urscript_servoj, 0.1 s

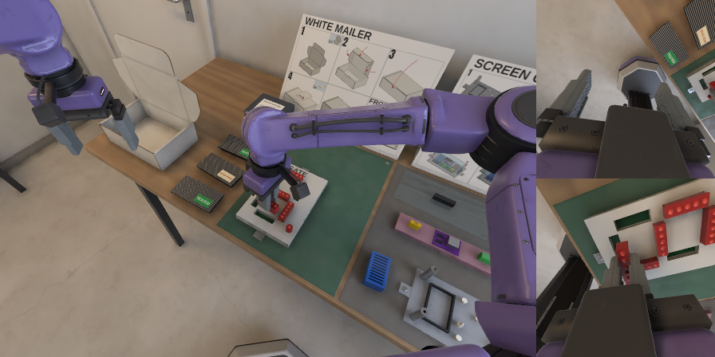R joints 107 27 72 105 -50 -92 57, 449 -49 894, 0 0 -100, 70 -71 0, 15. L joints 154 29 26 94 -11 -89 51, 515 254 1048, 0 0 -100, 0 -100 0, 94. Torso joints 685. Base. Camera 125 -9 1394, 61 -8 -79, -12 -99 0
servoj([1.8728, 0.4777, 1.2585, 1.8356, -0.8743, -1.6075, 0.9945]) # right
rq_move(214) # right
servoj([2.6833, 0.5080, 0.4452, 1.6351, -0.1926, -1.5557, 0.8932]) # left
rq_move(0) # left
set_torso([0.685])
set_base([0.000, 0.000, 0.0000])

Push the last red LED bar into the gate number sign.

servoj([1.8372, 0.4598, 1.2622, 1.8489, -0.9208, -1.5791, 0.9173]) # right
rq_move(255) # right
set_base([0.000, 0.000, -0.0006])
